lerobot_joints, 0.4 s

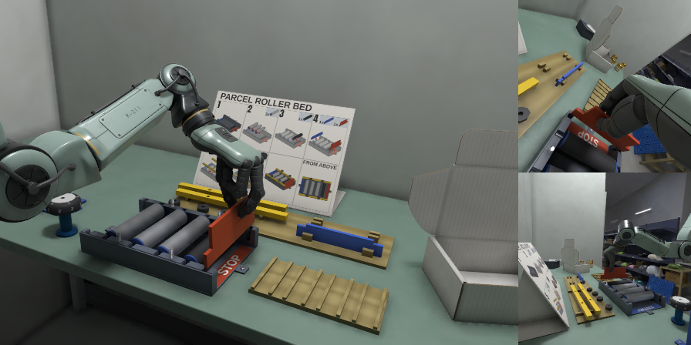R joints -1 25 85 -47 -105 68, 632 -145 935, -9 -15 -98, 11 -98 14, 2, tips 19 44 148, 30 65 150, 7 65 150, -13 52 67. Torso joints 703. Camera 15 -529 1283, 81 46 -35, 51 -86 6
{"j1.pos": -0.9, "j2.pos": 25.0, "j3.pos": 85.1, "j4.pos": -47.4, "j5.pos": -104.8, "j6.pos": 67.8, "grip.pos": 1, "thumb_x.pos": 19.5, "thumb_y.pos": 44.4, "thumb_z.pos": 148.1, "index_x.pos": 30.1, "index_y.pos": 65.0, "index_z.pos": 149.7, "middle_x.pos": 7.4, "middle_y.pos": 65.1, "middle_z.pos": 149.6, "ring_x.pos": -13.4, "ring_y.pos": 51.8, "ring_z.pos": 67.2, "t1.pos": 702.8}

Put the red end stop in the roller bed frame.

{"j1.pos": 0.3, "j2.pos": 26.3, "j3.pos": 83.3, "j4.pos": -44.8, "j5.pos": -105.5, "j6.pos": 65.7, "grip.pos": 0, "thumb_x.pos": 22.5, "thumb_y.pos": 68.1, "thumb_z.pos": 138.8, "index_x.pos": 27.8, "index_y.pos": 52.9, "index_z.pos": 144.7, "middle_x.pos": 7.1, "middle_y.pos": 53.7, "middle_z.pos": 144.1, "ring_x.pos": -13.3, "ring_y.pos": 51.9, "ring_z.pos": 67.2, "t1.pos": 702.9}
